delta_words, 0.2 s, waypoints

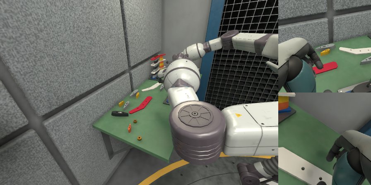R 390 569 1362, 0 100 1, 52 -1 86, 34, tips 23 21 139, 23 96 141, 8 54 93. L 167 391 807, 22 90 38, 86 0 -50, 36, tips 23 -19 141, 23 -97 142, 8 -54 93. Base. Camera 1422, -4 49 87, 100 8 0

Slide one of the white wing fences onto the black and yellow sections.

R right 0 open 1t500500500i500500500m500500500 L right 10 up 2 away 23 tipaway 1 open 1t500500500i500500500m500500500 B500500500
